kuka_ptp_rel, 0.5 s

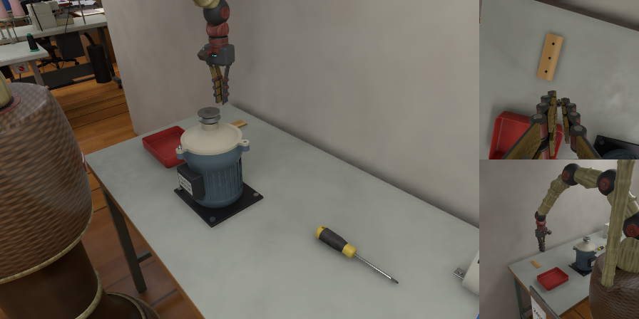R joints -19 43 30 66 0 40 -11, 674 222 161, -1 -1 -100, 51 -86 0, 7. Torso joints 377. Base. Camera 278 -806 623, 33 76 -55, 90 -43 -5

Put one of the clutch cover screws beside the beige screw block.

PTP_REL {A1 -3.05, A2 12.40, A3 -1.95, A4 -9.48, A5 0.06, A6 -1.07, A7 16.07}
GRIP(5.7)
